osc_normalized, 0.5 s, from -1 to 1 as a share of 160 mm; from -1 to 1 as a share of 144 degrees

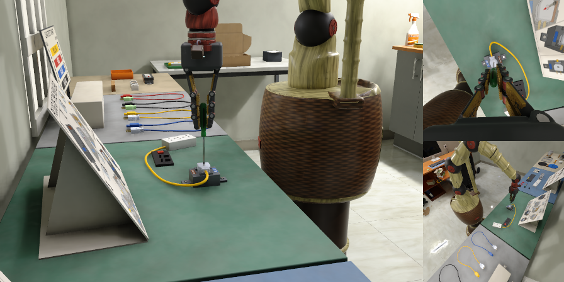R 385 422 161, -1 0 -100, 100 -7 -1, 15. Base. Camera 377 1470 419, -1 -96 -29, -100 1 -1

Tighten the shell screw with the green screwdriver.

[0.006, -0.002, 0.000, 0.000, 0.001, -0.131, 0.90, 0.000, 0.000, 0.000]
